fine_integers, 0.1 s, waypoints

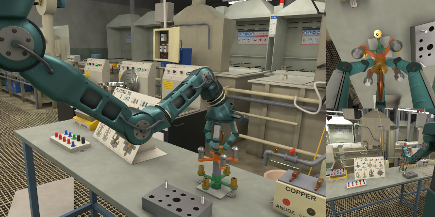R 632 -138 159, 0 0 -100, -79 61 0, 31, tips 0 -25 151, 20 11 151, -21 12 151. Base. Camera -85 -585 491, 69 68 -24, 71 -71 1
63225,-13823,15865,13887,-28130,15,3086,0,-2461,15085,1982,1144,15131,-2052,1185,15140,0,0,0

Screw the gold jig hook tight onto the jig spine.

63265,-13864,15919,13371,-28433,-34,1151,0,-396,14085,-674,-359,13383,673,-329,13385,-18,-1,-5
